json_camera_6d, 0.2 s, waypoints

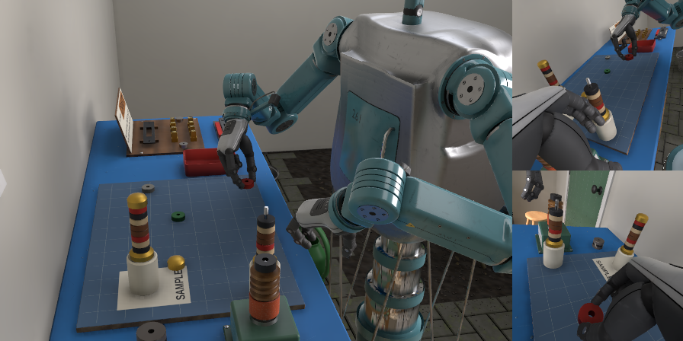R -23 21 1261, 33 93 17, -59 34 -73, 15, tips 15 25 124, 15 66 125, 7 44 65. L 118 123 940, 21 67 71, 85 23 -47, 53, tips 15 -13 124, 24 -80 126, 6 -81 125. Base. Camera 696, 1 -91 -42
{"right": {"position": [-0.023, 0.021, 1.261], "rotation": [0.732, -0.143, -0.666, -0.595, 0.342, -0.728], "gripper": 0.015, "thumb": [0.015, 0.025, 0.124], "index": [0.015, 0.066, 0.125], "middle": [0.007, 0.044, 0.065]}, "left": {"position": [0.118, 0.123, 0.940], "rotation": [0.481, -0.702, 0.525, 0.852, 0.233, -0.469], "gripper": 0.053, "thumb": [0.015, -0.013, 0.124], "index": [0.024, -0.080, 0.126], "middle": [0.006, -0.081, 0.125]}, "base": [0.000, 0.000, 0.000]}

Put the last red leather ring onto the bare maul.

{"right": {"position": [-0.019, 0.024, 1.204], "rotation": [0.744, -0.151, -0.651, -0.581, 0.337, -0.741], "gripper": 0.000, "thumb": [0.016, 0.041, 0.120], "index": [0.018, 0.051, 0.121], "middle": [0.007, 0.044, 0.064]}, "left": {"position": [0.118, 0.124, 0.940], "rotation": [0.481, -0.703, 0.524, 0.852, 0.234, -0.468], "gripper": 0.053, "thumb": [0.015, -0.013, 0.124], "index": [0.024, -0.080, 0.126], "middle": [0.006, -0.081, 0.125]}, "base": [0.000, 0.000, 0.000]}
